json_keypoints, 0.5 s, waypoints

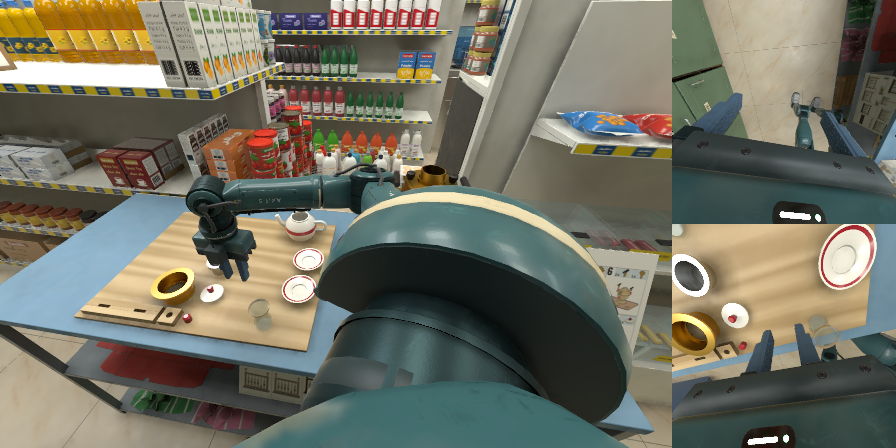R 451 -321 932, -1 0 -100, -96 -28 1, 31. L 452 369 1133, 0 0 -100, 0 -100 0, 110. Base. Head -63 38. Camera 69 -77 1384, 36 -70 -62, -89 -46 0
{"right": {"points": [452.2, -321.1, 1052.3, 475.8, -314.1, 932.2, 427.2, -328.0, 932.5]}, "left": {"points": [452.2, 369.1, 1253.2, 452.3, 304.3, 1133.1, 452.2, 434.3, 1133.3]}, "base": [0.0, 0.0, 0.000], "head": [-1.098, 0.663]}

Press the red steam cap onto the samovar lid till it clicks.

{"right": {"points": [540.0, -235.0, 1013.2, 558.8, -219.4, 893.0, 520.2, -252.0, 893.4]}, "left": {"points": [452.3, 369.6, 1253.1, 452.4, 304.6, 1133.1, 452.3, 434.6, 1133.1]}, "base": [0.1, 0.0, 0.000], "head": [-1.096, 0.663]}
